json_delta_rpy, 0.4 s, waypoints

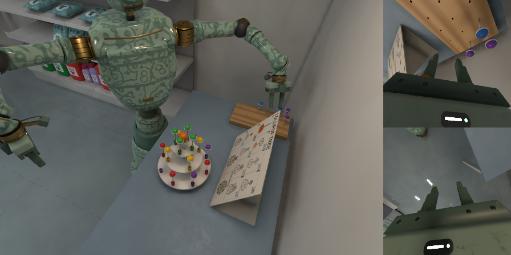R 497 -428 304, 0 2 -100, 92 40 1, 45. L 435 604 166, 42 -10 -90, 19 98 -2, 41. Base. Camera 1037 -93 892, -62 24 -74, 35 94 1

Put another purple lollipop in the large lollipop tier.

{"right": {"position": {"x": 0.4, "y": -0.1, "z": -0.2}}, "left": {"position": {"x": 12.4, "y": 65.7, "z": -25.7}, "rotation": {"roll": -0.4, "pitch": -3.1, "yaw": 11.6}}, "base": {"forward": -0.1, "left": 0.0, "turn_left": 0.0}}
